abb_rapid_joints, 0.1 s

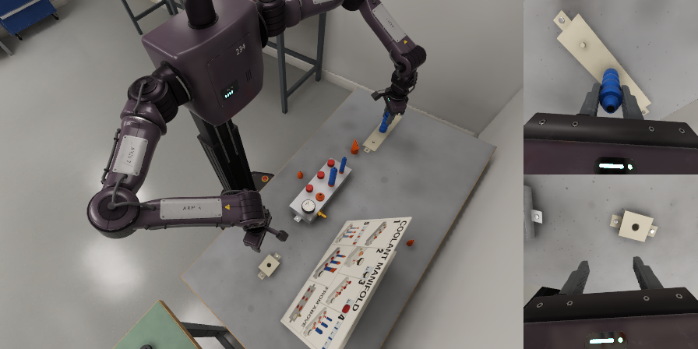R joints 85 56 -111 110 -67 -11 122, 405 -247 972, 0 0 -100, 34 -94 0, 68. L joints 90 66 -123 77 -58 7 -31, 455 484 947, 0 -1 -100, -72 70 0, 31. Torso joints 892. Base. Camera 670 -380 1848, -42 31 -85, 73 67 -12
T_ROB_R: MoveAbsJ [84.5,56.4,-110.5,109.9,-66.9,-11.5,121.6], vmax, fine, tool0;
T_ROB_R: g_MoveTo 67.6;
T_ROB_L: MoveAbsJ [89.6,66.4,-122.6,77.3,-57.5,7.0,-31.2], vmax, fine, tool0;
T_ROB_L: g_MoveTo 30.6;
Set_torso [892.2];
Set_base [0.0,0.0,0.0];

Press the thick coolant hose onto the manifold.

T_ROB_R: MoveAbsJ [84.5,56.5,-110.6,110.0,-66.9,-11.5,121.6], vmax, fine, tool0;
T_ROB_L: MoveAbsJ [94.4,69.0,-120.6,82.2,-63.6,5.4,-30.2], vmax, fine, tool0;
T_ROB_L: g_MoveTo 18.7;
Set_base [0.1,0.0,0.0];
